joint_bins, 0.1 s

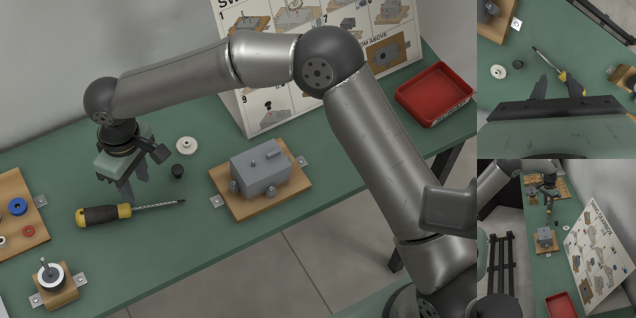R joints -6 51 42 85 -30 65 20, 505 313 89, -16 -2 -99, -56 83 7, 38. Torso joints 505. Camera -165 480 1331, 44 -25 -86, -47 -88 1

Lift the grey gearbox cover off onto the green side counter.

132 117 120 141 134 119 158 77 129
